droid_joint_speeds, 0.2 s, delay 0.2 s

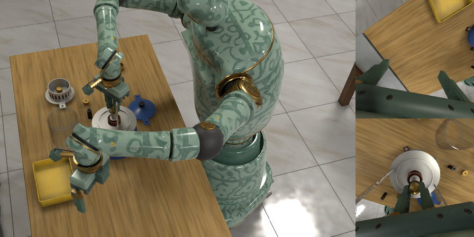R joints 128 3 -101 88 -98 98 -164, 487 53 191, 0 0 -100, 59 -80 0, 21. L joints 142 47 -120 63 155 -122 12, 607 419 288, -1 -1 -100, -66 -75 2, 110. Torso joints 170. Base. Camera 636 1118 1361, -22 -62 -75, -96 28 5

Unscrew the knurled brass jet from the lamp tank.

[0.00, 0.00, 0.00, 0.00, 0.00, 0.00, 0.00, 0.69, 0.00, 0.00, 0.00, 0.00, 0.00, 0.00, 0.00, 0.00, 0.000, 0.000, 0.000, 0.00]
